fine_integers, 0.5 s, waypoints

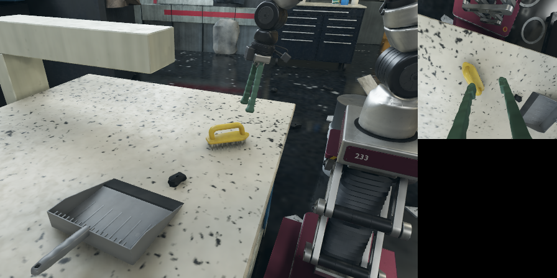R 121 -400 966, 11 -14 -98, 85 53 2, 56. Camera 952 -159 1309, -80 -36 -48, -42 91 2
12055,-40002,96610,14493,26025,-1032,5600

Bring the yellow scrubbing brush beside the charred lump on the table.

6582,-45109,92078,10898,24523,-1483,5600
